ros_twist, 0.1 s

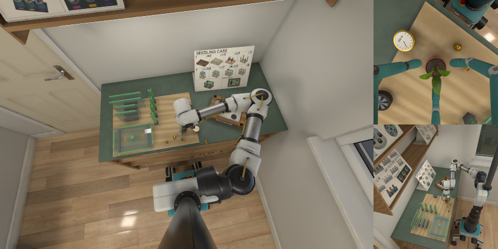R 396 -50 82, 0 0 -100, -7 100 0, 59, tips 0 -36 199, 31 18 199, -31 18 199. Base. Camera 56 -16 1028, 35 -6 -93, -17 -99 0

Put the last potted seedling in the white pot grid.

twist: {linear: {x: -0.002, y: -0.001, z: -0.047}, angular: {x: 0.00, y: 0.00, z: 0.00}}
gripper: {position: 0.060}
thumb: {thumb_x: 0.000, thumb_y: 0.000, thumb_z: 0.000}
index: {index_x: 0.000, index_y: 0.000, index_z: 0.000}
middle: {middle_x: 0.000, middle_y: 0.000, middle_z: 0.000}
cmd_vel: {linear: {x: 0.000, y: 0.000}, angular: {z: 0.00}}
